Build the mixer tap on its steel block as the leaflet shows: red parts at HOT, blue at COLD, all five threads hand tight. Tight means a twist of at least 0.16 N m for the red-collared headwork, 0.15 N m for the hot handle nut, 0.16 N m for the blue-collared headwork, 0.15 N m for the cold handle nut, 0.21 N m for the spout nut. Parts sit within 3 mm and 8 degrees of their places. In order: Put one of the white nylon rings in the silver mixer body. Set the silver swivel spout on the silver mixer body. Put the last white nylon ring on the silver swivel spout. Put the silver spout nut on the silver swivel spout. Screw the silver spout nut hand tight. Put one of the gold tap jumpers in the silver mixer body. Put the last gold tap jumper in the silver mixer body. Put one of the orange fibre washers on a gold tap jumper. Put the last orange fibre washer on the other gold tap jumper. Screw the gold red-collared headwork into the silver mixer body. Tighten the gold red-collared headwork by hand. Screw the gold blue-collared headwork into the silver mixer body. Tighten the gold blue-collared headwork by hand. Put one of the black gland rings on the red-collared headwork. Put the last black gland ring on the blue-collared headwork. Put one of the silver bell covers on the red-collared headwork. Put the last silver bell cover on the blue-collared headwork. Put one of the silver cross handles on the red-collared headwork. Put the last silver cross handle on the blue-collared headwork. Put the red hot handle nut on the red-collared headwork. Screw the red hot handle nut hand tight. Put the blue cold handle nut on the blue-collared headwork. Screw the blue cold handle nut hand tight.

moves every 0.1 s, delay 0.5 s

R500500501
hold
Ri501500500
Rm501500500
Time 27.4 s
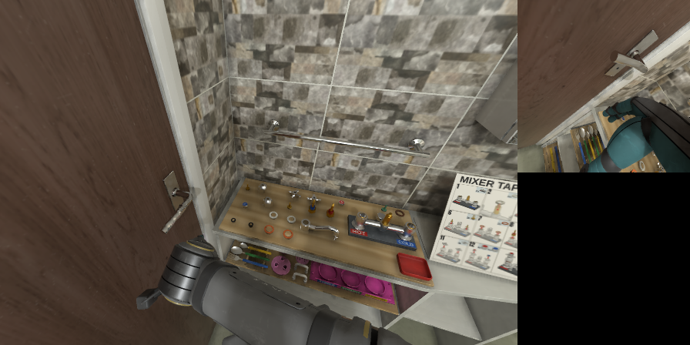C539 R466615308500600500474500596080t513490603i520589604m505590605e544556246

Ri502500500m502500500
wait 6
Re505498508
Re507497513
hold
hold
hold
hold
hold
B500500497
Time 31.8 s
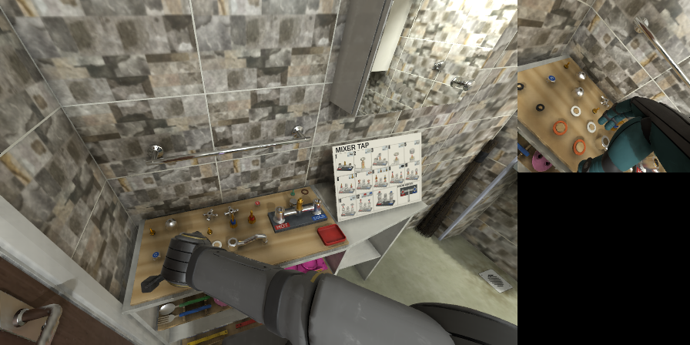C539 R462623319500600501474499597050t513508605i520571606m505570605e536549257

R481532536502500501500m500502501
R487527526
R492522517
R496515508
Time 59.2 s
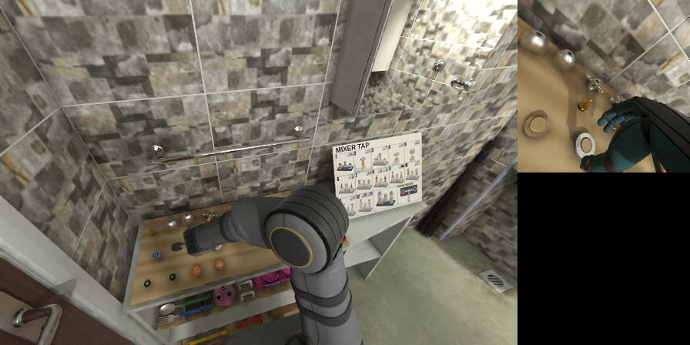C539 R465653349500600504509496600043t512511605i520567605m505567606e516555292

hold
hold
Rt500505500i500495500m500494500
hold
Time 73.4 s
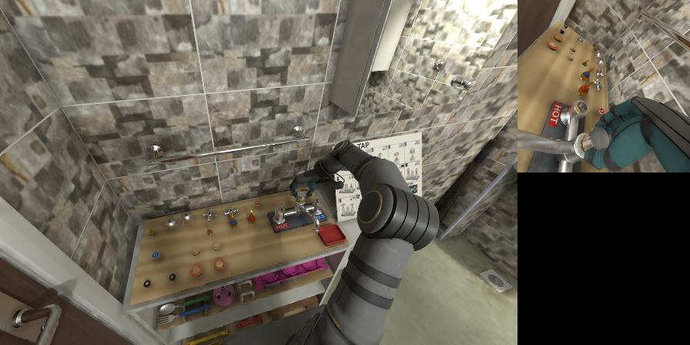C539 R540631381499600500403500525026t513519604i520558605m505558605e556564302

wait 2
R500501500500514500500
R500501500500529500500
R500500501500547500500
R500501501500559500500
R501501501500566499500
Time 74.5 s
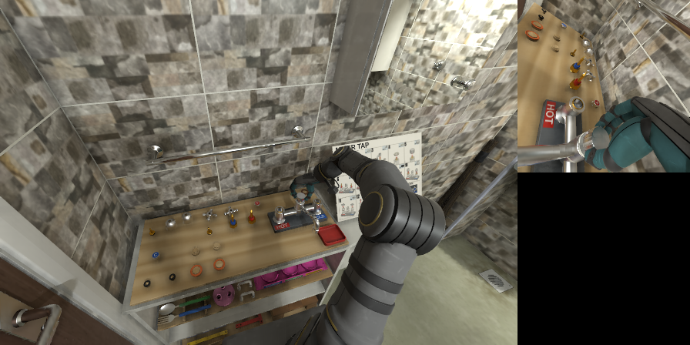C539 R540632381500600500417500556026t513519604i520558605m505558605e550557295

hold
hold
R501501501500500500500
Rt502512497
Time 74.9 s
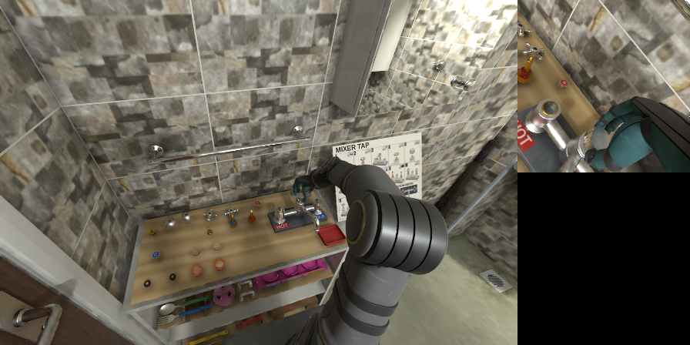C539 R540632381500600500469500595026t512519605i520558606m505558605e540551287

hold
R500500501
hold
hold
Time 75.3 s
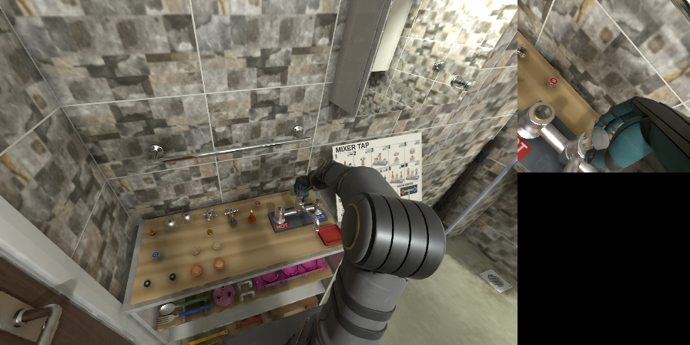C539 R540632381500600500474500597026t512519605i521557606m505558605e540551286

hold
R500500501500500500500
hold
hold
hold
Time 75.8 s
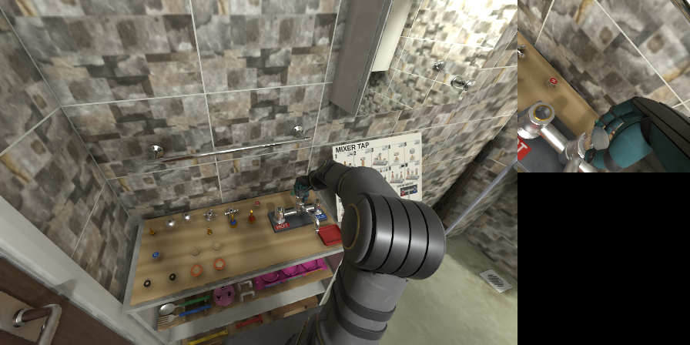C539 R540632381500600500474500597027t513518604i520557606m506558605e540551286

Rt502508498i499496499m500497499
R500501501t500502500i500499500m500499500
R499501502t500499500i500501500m500501500
R498501503t500499500i500502500m500502500
R494501505t500499500i500503500m500502500
R490500507t500499500i500503500m500503500
R484500507t500497500i500507500m500506500
R480500504t501498500
R481500494i500504500
R487500483t501502500
R499500476t500503500
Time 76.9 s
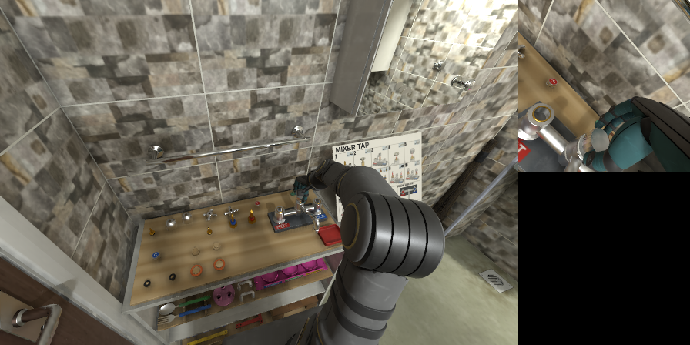C539 R539632382500600500474500597033t512514605i521560606m506560605e540551287

R510500477i499499500
R517500490
R520500503
R522500511
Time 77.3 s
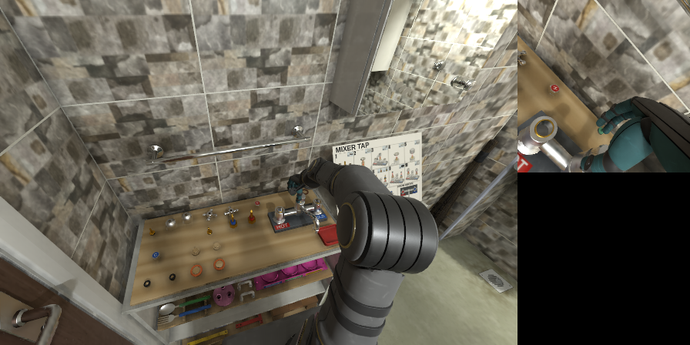C539 R533632381500600500474500597042t513511605i521566606m506565605e537551286

R526500511
R529500506m498495500
R529500502m498494499
R523500508i499496499
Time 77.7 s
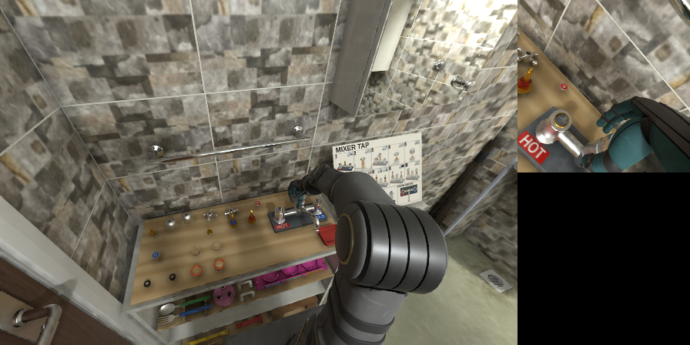C539 R536632376499600500474499597040t512513605i520565606m506567606e537550282

R514501517i499494499m500500499
R500500524i500496499m501501500
R489501523i500499500
R482500511500500499500
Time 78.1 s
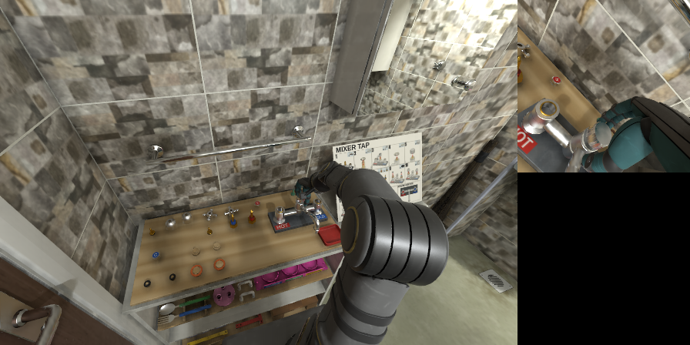C539 R545632379500600500474499597041t512513605i521570606m505565606e540551285

R480500498i500501500
R479499491
R477500491
R475500495t504501500
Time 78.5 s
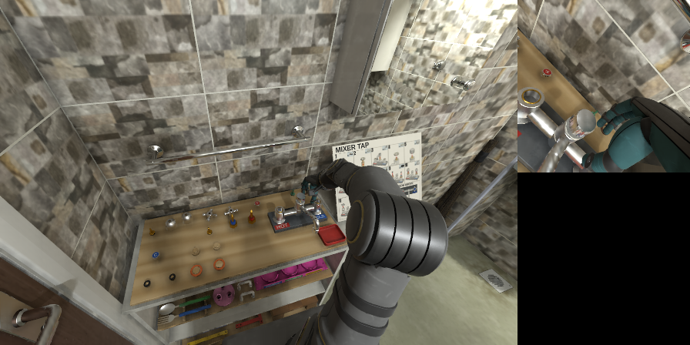C539 R547632384499600500474500597038t512513605i520564605m505565605e542553290

R474500498
R478500492t506506500
R486500483t504507499
R499500476t500502500
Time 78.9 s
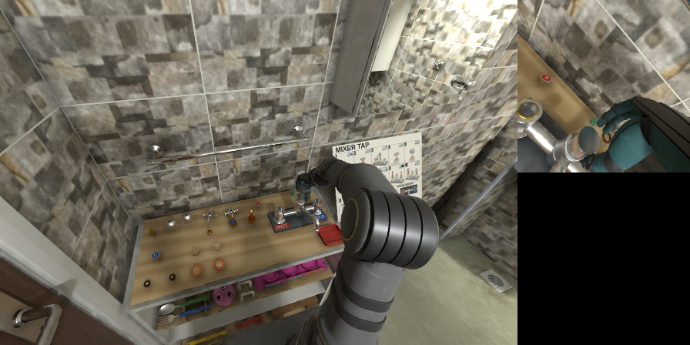C539 R541632384501600500474500597040t509512605i520565605m506565605e540552289

R510500477t499500500
R517500490
R521500503t499499500
R522500511
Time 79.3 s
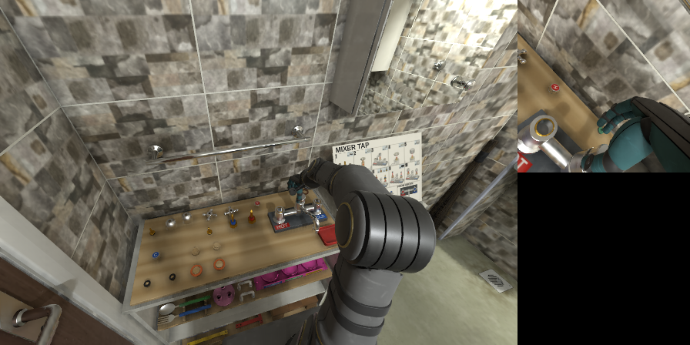C539 R533632382500600500474500597039t514513605i520565605m506565605e537551286

R527500511
R529500505m498496499
R528500502m498495499
R523501508i499496500m499496499
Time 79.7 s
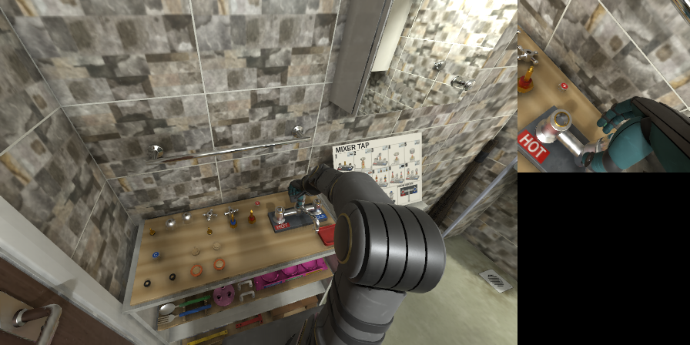C539 R536632376500600500474500596038t513514604i520565605m506565605e536550282

R514501518i499493500m500499500
R500500524m500501500
R489500523i500499500
R482500511500500500500
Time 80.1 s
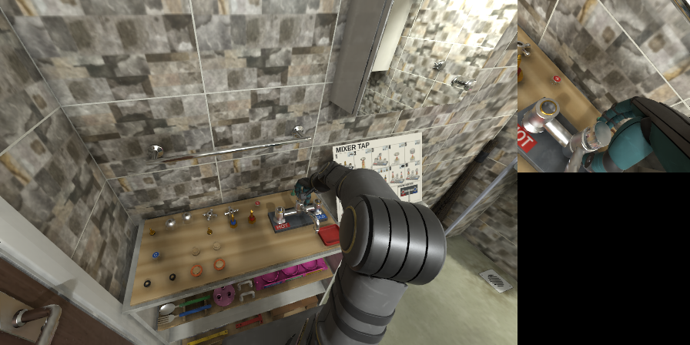C539 R544632378500600500474500596042t513514604i521570605m505566605e539551285

R480500498
R479500491
R477500490
R474500495
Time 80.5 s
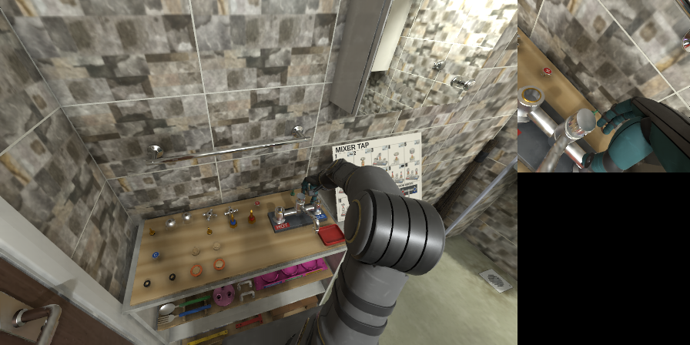C539 R547632384500600500474500597038t513514604i520564605m505565605e542553290

R474500500t505503500
R481500502t506506500
Rt504507500
Rt501502500
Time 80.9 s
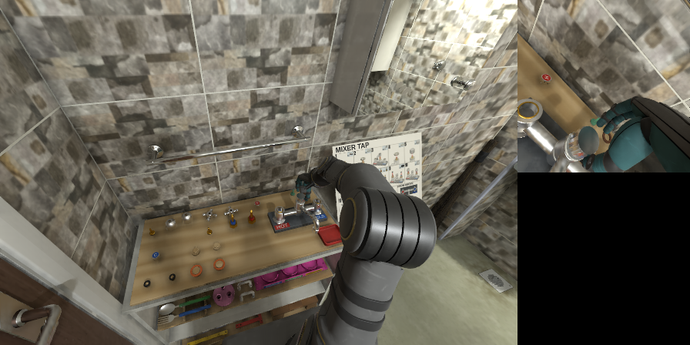C539 R541632384500600500474500597040t509512604i520565605m505565605e539552289

Rt499500500
hold
hold
R497500490
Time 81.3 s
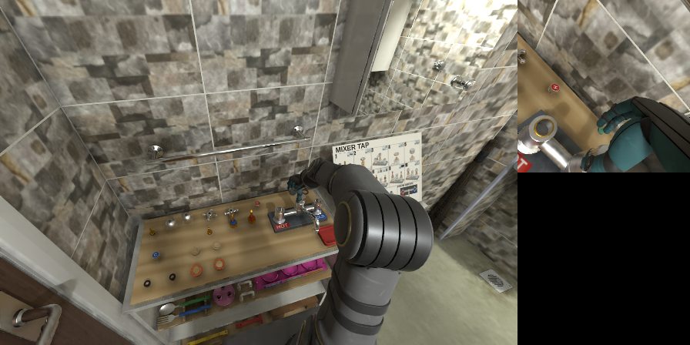C539 R534632383500600500474500597038t514514604i520565605m505565605e538552289

R496500480
R502499475
R511499477
R518500490
R520501503
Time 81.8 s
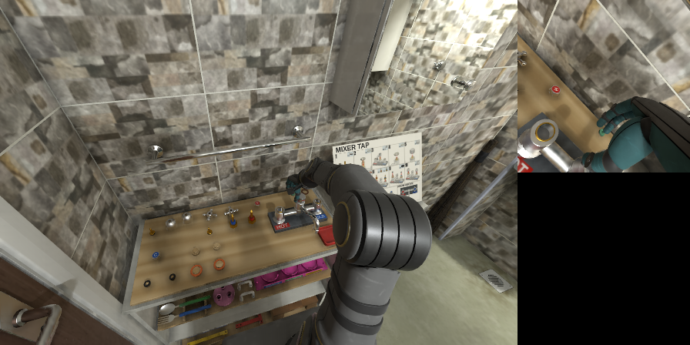C539 R533632383500600500474500597038t513514604i520565605m505565605e537551288

R522500511
R527501511m500498500
R529500506m499495500
R528500502m499494500
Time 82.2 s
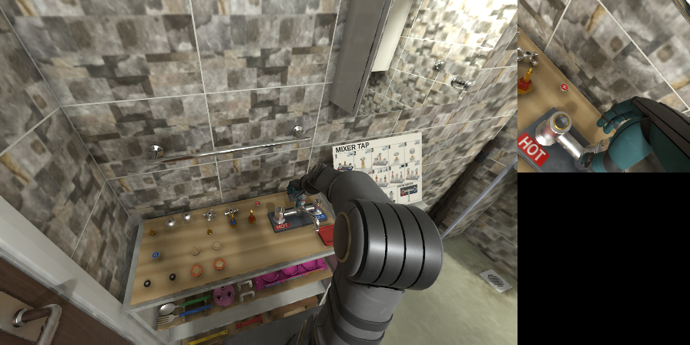C539 R536632376500600500474500596039t513514604i520565605m505566605e536550282

R523500509m499495500
R514501518i499493500m500499500
R500501524i499494500m500501500
R489501523i500499500
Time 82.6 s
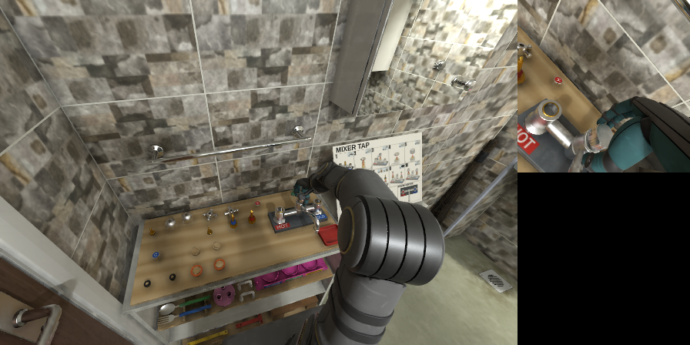C539 R544632378500600500473500596041t513514604i521570605m505566605e539551285

R482500510
R480500497
R479499491i500501500
R477500491
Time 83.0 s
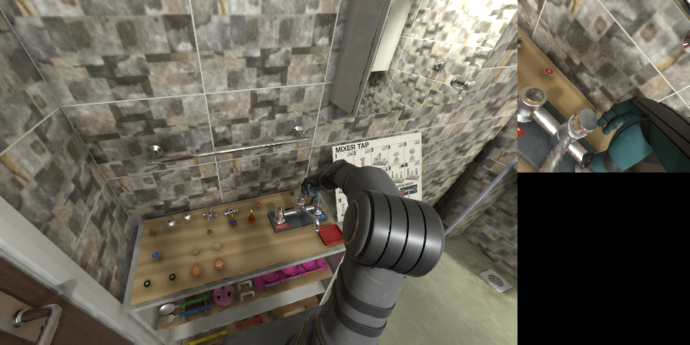C539 R548632383500600500474500597037t513514604i520564605m505564605e541552289

R475500496
R474500498t505503500
R478500492t505506500
R486500482t504507500
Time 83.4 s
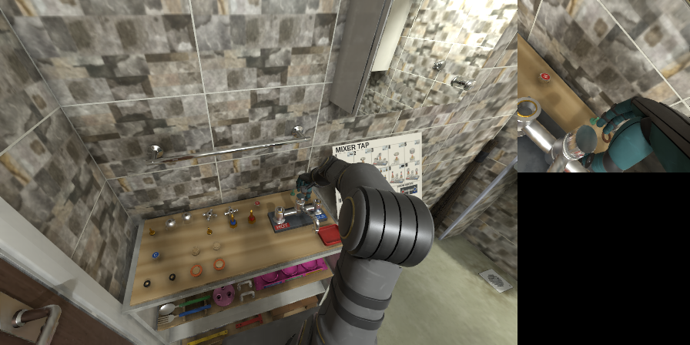C539 R542632384500600500474500597039t510513604i520565605m505565605e540552290

R499499476t500502500
R510499477t499500500
R517500490
R520501503
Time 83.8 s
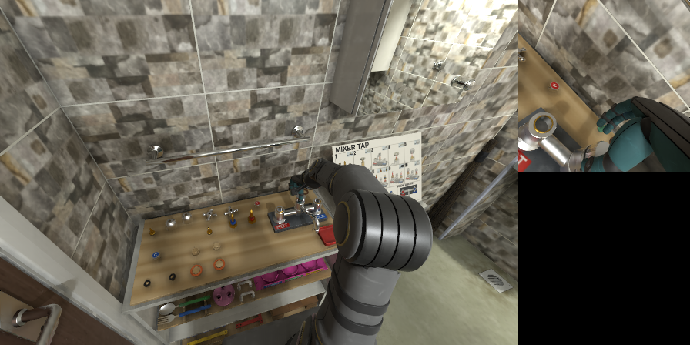C539 R534633383500600500474500597040t513512604i520565605m505565605e537551288

R522501511
R527500511
R529500506
R528500502m499495499
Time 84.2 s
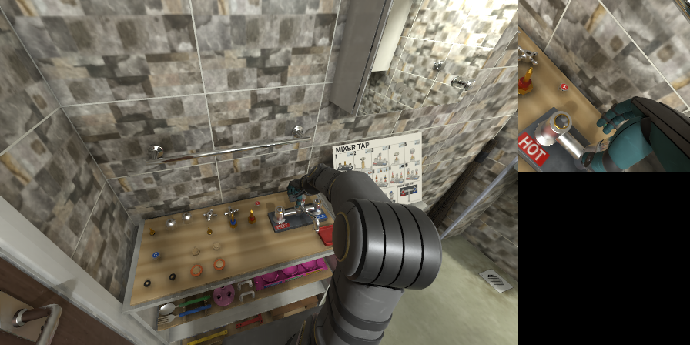C539 R535632376500600500474500597038t513514604i520565605m505565605e535550282

R523500509i499496500m500496499
R514501518i499493500m500499500
R500500524
R489501523i500499500m500501500
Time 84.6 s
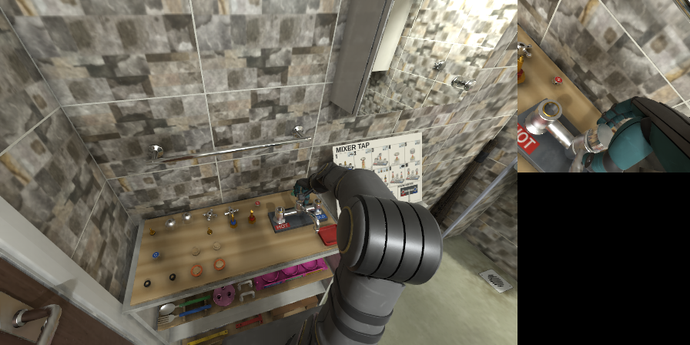C539 R542632378500600500473500596041t513514604i521569606m505567606e538551285

R483500510m500501500
R480500497
R479499491
R477500491
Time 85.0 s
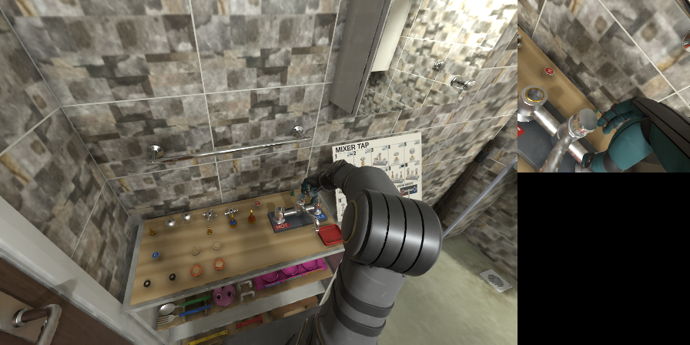C539 R548633383500600500474500597038t513514604i520564606m505564605e541552290

R475500496
R474500498t505503500
R478500491t506506500
R486500482t504507500
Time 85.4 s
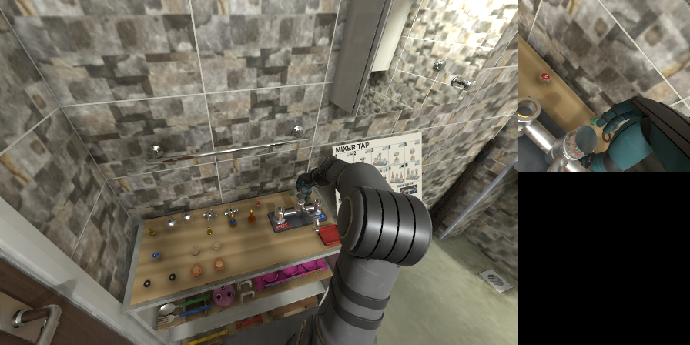C539 R542633384500600500474500597039t510513604i520565606m505565605e539552290

R499500476t501502500
R509500477t499500500
R517500490
R520500503
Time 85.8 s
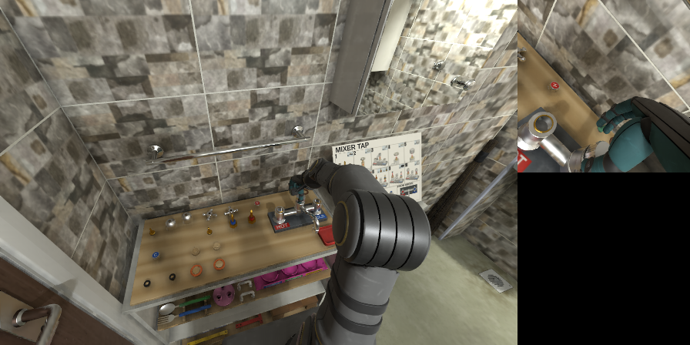C539 R533633382500600500474500597039t513513604i520565606m505565605e537551288

R523500511
R525500512m499498500
R520500507
Rm499494499
